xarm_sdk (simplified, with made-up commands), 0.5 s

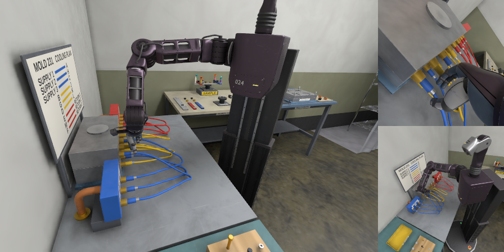R 414 -336 132, -1 13 -99, -48 -87 -11, 28, tips 12 19 104, 20 60 105, 5 59 105, -8 34 55, -19 34 47. Base. Camera 820 199 572, -75 -49 -44, -57 82 7
arm.set_servo_cartesian([413.7, -336.1, 132.3, -173.8, 3.9, -28.1])
arm.set_gripper_position(295)
arm.move_thumb(12.4, 19.0, 104.3)
arm.move_index(19.8, 59.8, 105.1)
arm.move_middle(5.3, 59.3, 104.8)
arm.move_ring(-8.5, 33.9, 55.2)
arm.move_little(-18.7, 34.0, 47.5)
base.move(0.0, 0.0, 0.0)

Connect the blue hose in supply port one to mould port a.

arm.set_servo_cartesian([375.7, -326.3, 192.6, -168.2, 1.8, -13.3])
arm.set_gripper_position(405)
arm.move_thumb(12.4, 12.8, 104.5)
arm.move_index(20.0, 65.4, 105.3)
arm.move_middle(5.3, 65.1, 104.9)
arm.move_ring(-8.5, 34.0, 55.5)
arm.move_little(-18.2, 33.4, 49.2)
base.move(-0.1, 0.1, 0.0)
